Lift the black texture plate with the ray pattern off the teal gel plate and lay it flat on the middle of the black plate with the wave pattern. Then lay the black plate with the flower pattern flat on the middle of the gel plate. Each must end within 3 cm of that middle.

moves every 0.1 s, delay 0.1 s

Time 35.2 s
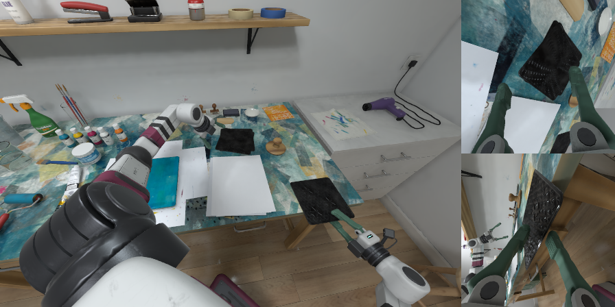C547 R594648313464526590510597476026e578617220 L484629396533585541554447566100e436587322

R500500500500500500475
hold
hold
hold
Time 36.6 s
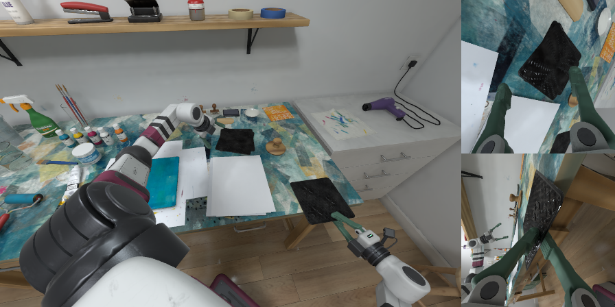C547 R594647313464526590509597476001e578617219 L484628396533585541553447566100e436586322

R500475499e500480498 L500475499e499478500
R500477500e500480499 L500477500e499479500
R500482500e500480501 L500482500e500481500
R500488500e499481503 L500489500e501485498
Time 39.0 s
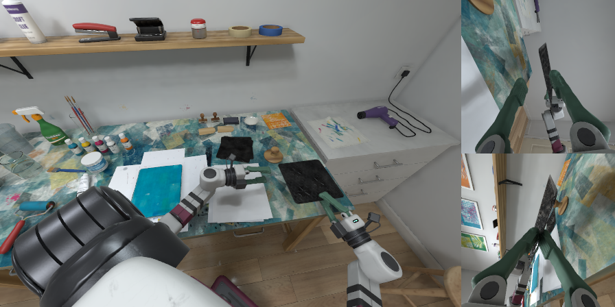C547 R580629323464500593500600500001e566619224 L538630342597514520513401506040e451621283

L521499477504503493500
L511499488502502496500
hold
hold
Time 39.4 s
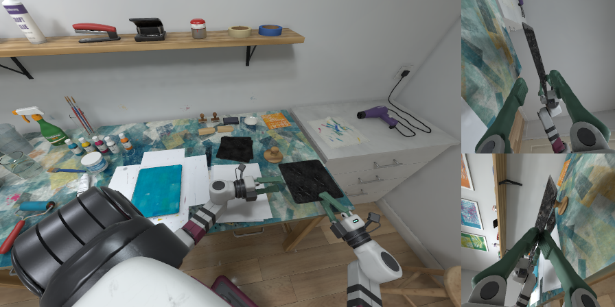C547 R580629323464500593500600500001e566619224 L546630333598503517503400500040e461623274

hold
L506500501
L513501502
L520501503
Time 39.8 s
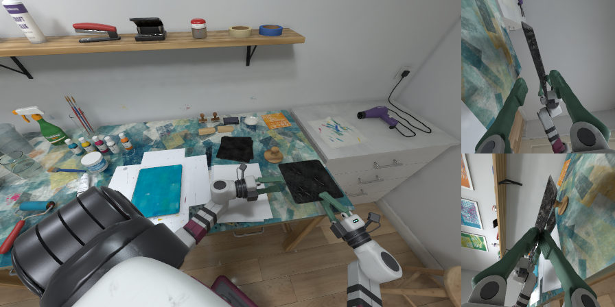C547 R580629323464500593500600500001e566619224 L548630334599503517503400500040e462623274

L524500504500500501484
L521500504
L515500502
L508500501
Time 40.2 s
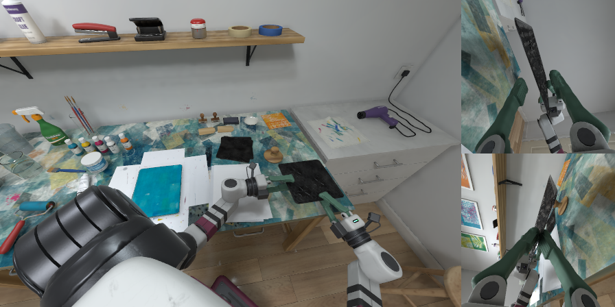C547 R580629323464500593500600500001e566619224 L557630335599504517504400500040e469623277

hold
R500499500
L499500500500500500470
hold
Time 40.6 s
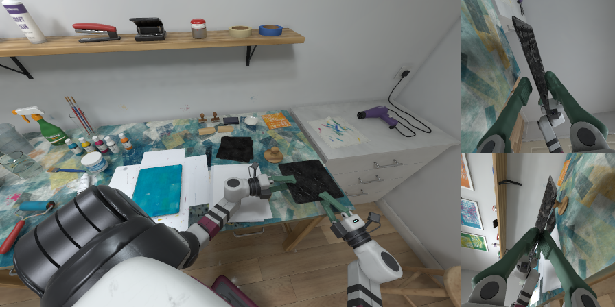C547 R580629323464500593500600500001e566619224 L558630336599504517504400500023e471622278

hold
hold
hold
hold
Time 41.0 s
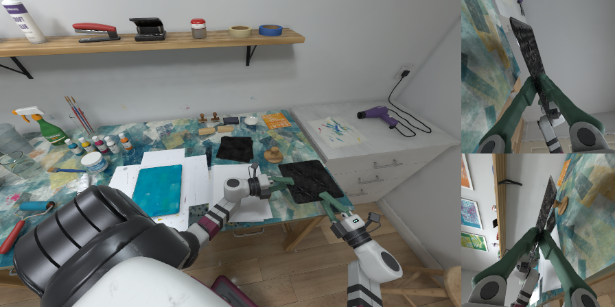C547 R580629323464500593501600500001e566619224 L558630336599504517504400500001e471622278

hold
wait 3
R500499500500500501524
hold
hold
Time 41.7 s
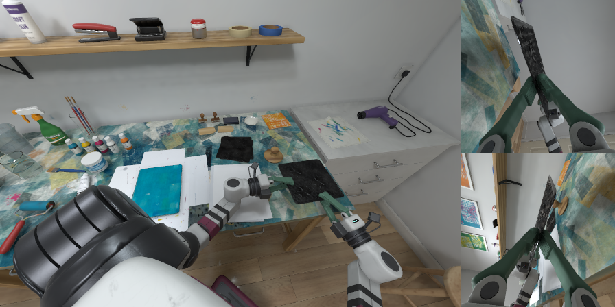C547 R580629323464500593501600500001e566619224 L558630336599504517504400501001e471622278

hold
hold
hold
hold
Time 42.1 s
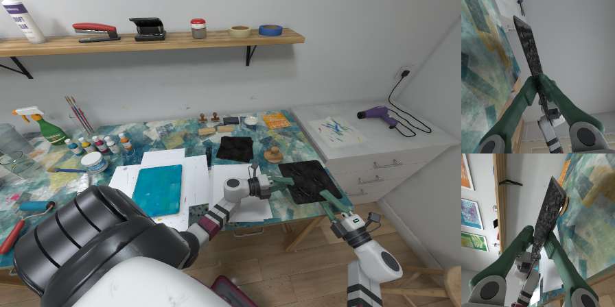C547 R580628323464500593500600500022e566619224 L558630336599504517504400500001e471622278

hold
R502501495500500500507 L495499500500498500500
R505501487 L485500500499494500500
R508500477500500500516 L474501500499490501500
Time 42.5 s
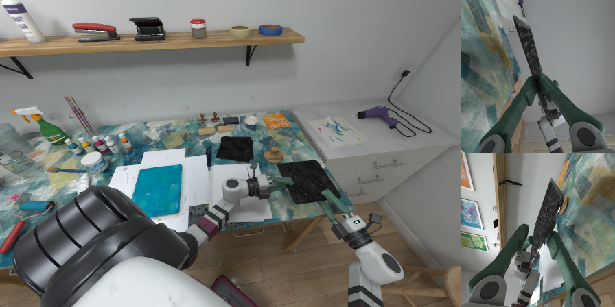C547 R581629322464500593500600500037e566619223 L556630336598504519504400501001e470623277

R512499467 L463501500499486502500
R518499463500500500522 L456501500498484503500
R523499465 L455501500498483503500
R524500472501499500512 L455502501498483503500
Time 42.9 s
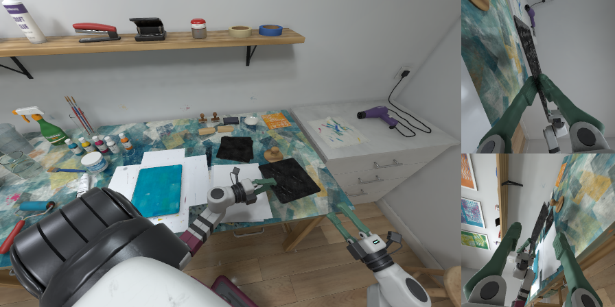C547 R588629308464501593500600499062e569621213 L540631336591509539508400505001e460624266

R520500480 L455502502498483503500
R512500489 L455502502498483502500
R504500496 L455502502498483502500
L454502501498483503500
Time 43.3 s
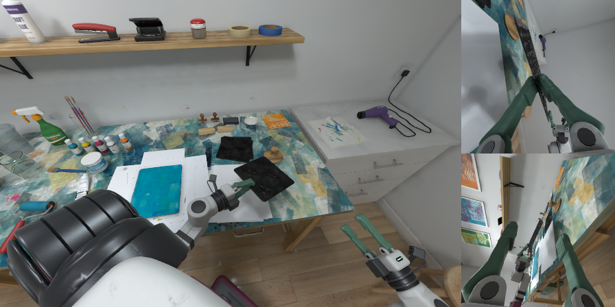C547 R595629300463500593500600500069e575620206 L519632336578515561510401511001e448622252

L453502501497482503500
R500500500 L454502501497482502500
L454502501498483502500
L454503501497483502500
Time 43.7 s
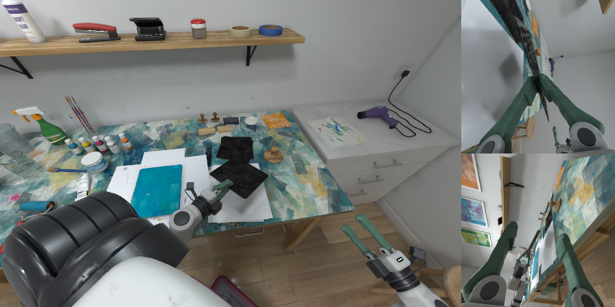C547 R595629300463500593500600500069e575620206 L499632336559521578511402518001e440617241

L454503501497482502500
L453502501497482502500
L453502500497482501500e494489484
L454503500496482501500
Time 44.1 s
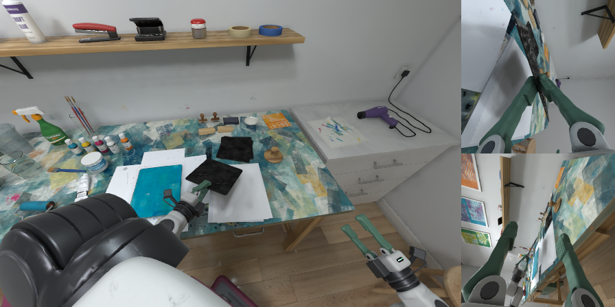C547 R595629300463500593500600500069e575620206 L478633336537526589508403525001e433611234

L454503500496482502500
L453503500496482502500
L453503500496482501500
L453502500497482500500
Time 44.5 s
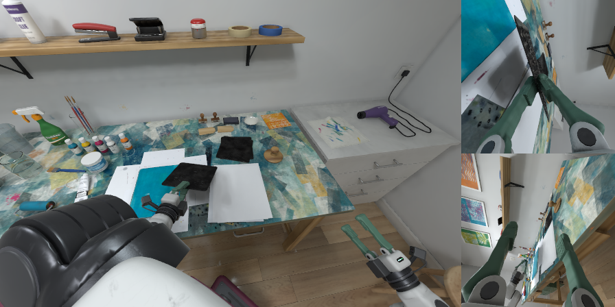C547 R595629300463500593500600500069e575620206 L457634335512532594502405532001e428607230

L453503499497482501500
L453503499496482501500
L453503498496482501500
L458503499497484501500
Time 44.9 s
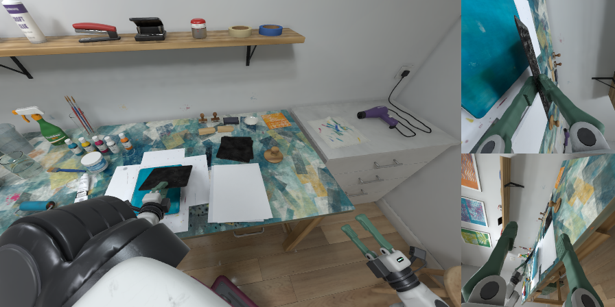C547 R595629300463500593500600500069e575620206 L437635334488538592493407537001e420602230

L467503499497487501500
L479502499498491501500
hold
L499501500
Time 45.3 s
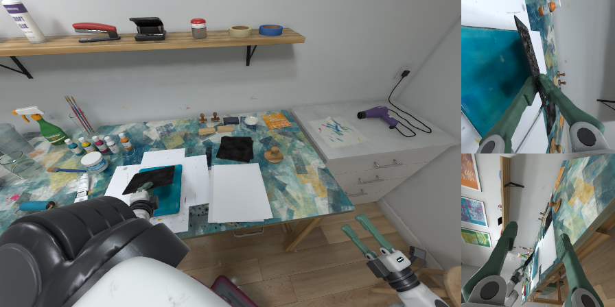C547 R595629300463500593500600500069e575620206 L425636334473540587488409539001e415598233

hold
hold
L501507500
L502514499
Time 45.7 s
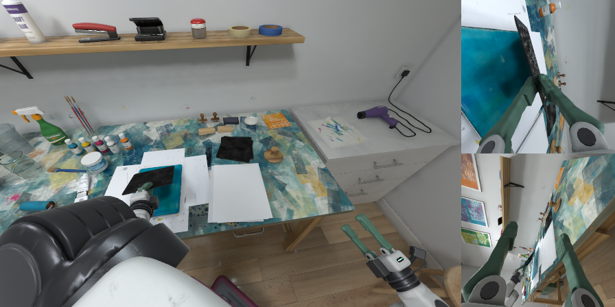C547 R595629300463500593500600500069e575620206 L425636334473540587488409539001e415599233

L504520498
L504524496
L503525494
L502523493
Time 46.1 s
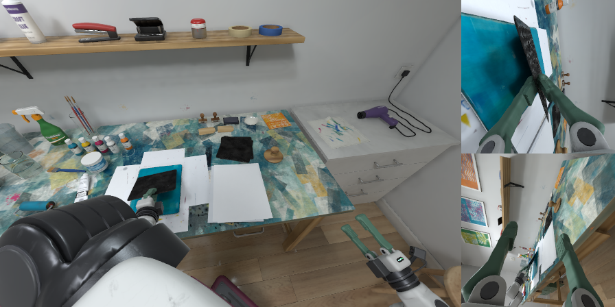C547 R595629300463500593500600500069e575620206 L426646332472540588488408538001e419602233

L501518495
L501513497
hold
L500502499
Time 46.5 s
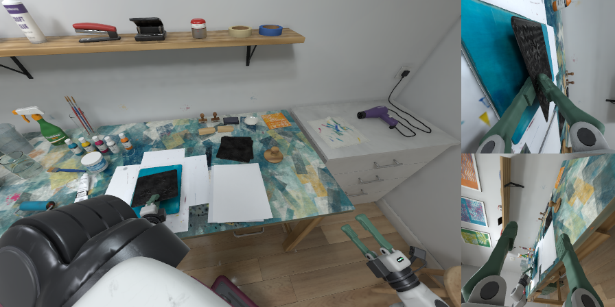C547 R595629300463500593500600500069e575620206 L427653331473540588488408538001e422604233

hold
hold
L500500500499500500510
L499499501498500499523
L499497502497500499500
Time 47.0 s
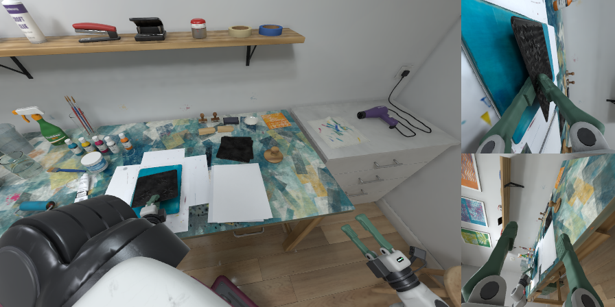C547 R595629300463500593500600500069e575620206 L427653330473540587488409539001e422604233

L499496502497500499537
L499495502496500499500
L499495502496500499538
L500495502496499499500
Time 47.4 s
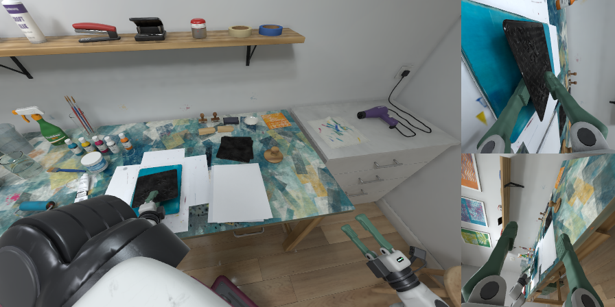C547 R595629300463500593500600500069e575620206 L426651331474545585486411543027e421604233

L500495503495499499534
L499495504494500498500
L499496504493500498530
L498497504493500498500
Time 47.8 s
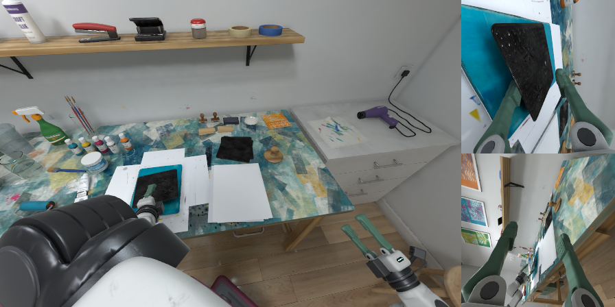C547 R595629300463500593500600500069e575620206 L426649333475552581484415550063e420603234

L499498504492500498525
L499498503492499498500
L500498502493499498510
L500498500493500498500
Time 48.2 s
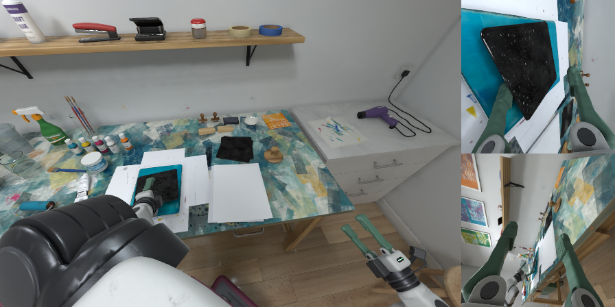C547 R595629300463500593500600500069e575620206 L425648334477563574481422560097e416602238

L501498496494500499500
L503498490497500499500
L504496486
L503486489505500502500
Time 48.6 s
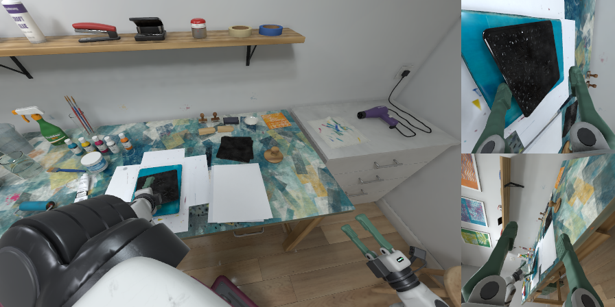C547 R595629300463500593500600500069e575620206 L426647332479569569479428566100e414601239

L503476496510500503500
L504472504510500503500
L507471510508500502500
L511472516
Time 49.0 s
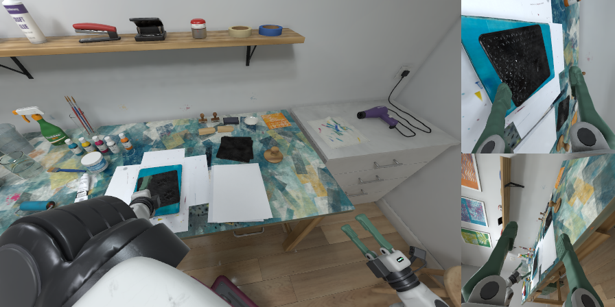C546 R595629300463500593500600500069e575620207 L428638330476560576482420558100e416600234

L513474518501500501500
L511479515
L508485511
L504492506
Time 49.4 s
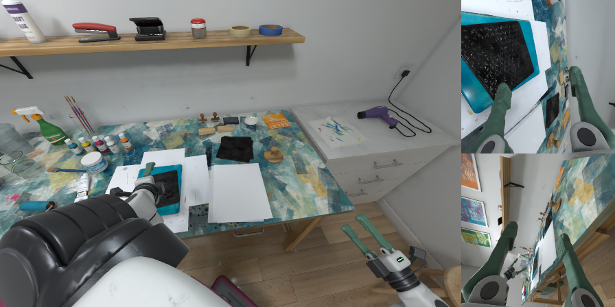C547 R595629300463500593500600500069e575620206 L432627337476558578483418555100e415603242

hold
hold
hold
hold
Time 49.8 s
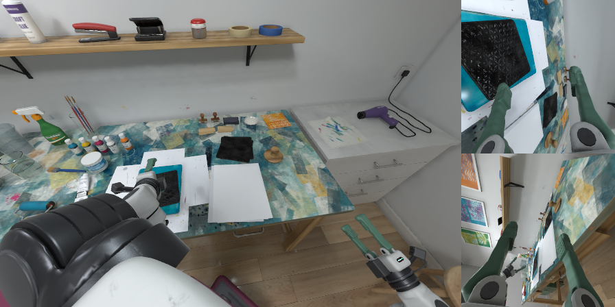C547 R595629300463500593500600500069e575620206 L434625338476557578483418555100e415604245

hold
hold
hold
hold
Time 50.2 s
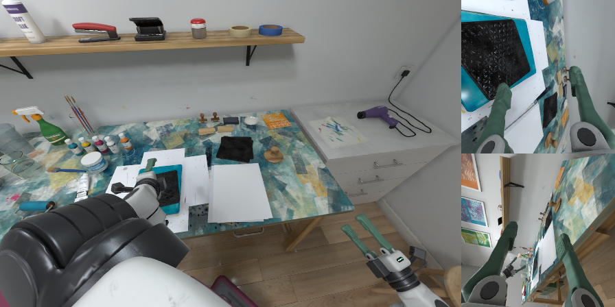C547 R595629300463500593500600500069e575620206 L433625338476557578483418555100e415604245

hold
hold
hold
hold
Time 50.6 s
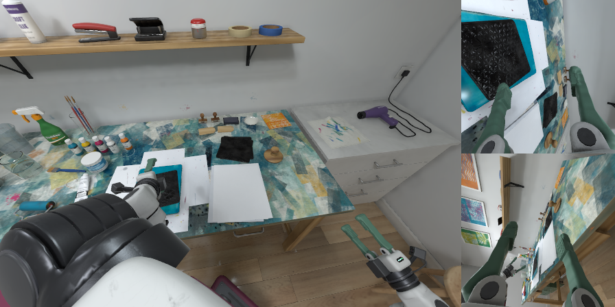C547 R595629300463500593500600500069e575620206 L433625338476557578483418555100e415604245

done
